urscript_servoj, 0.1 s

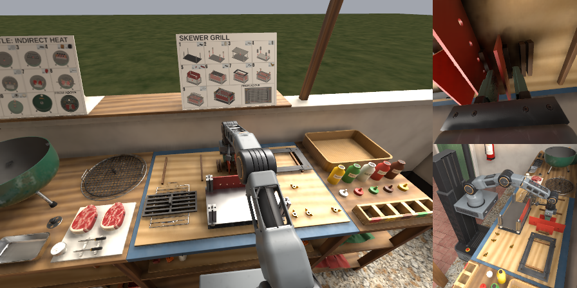R joints -3 62 50 0 69 3, 678 35 80, 0 0 -100, -1 100 0, 30. Torso joints 460. Base. Camera 26 159 718, 77 -7 -63, -9 -100 0
servoj([-0.0570, 1.0833, 0.8654, -0.0044, 1.1972, 0.0462])
rq_move(173)
set_torso([0.460])
set_base([0.000, 0.000, 0.0000])

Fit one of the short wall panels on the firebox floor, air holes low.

servoj([-0.0545, 1.0867, 0.8652, 0.0048, 1.1930, 0.0403])
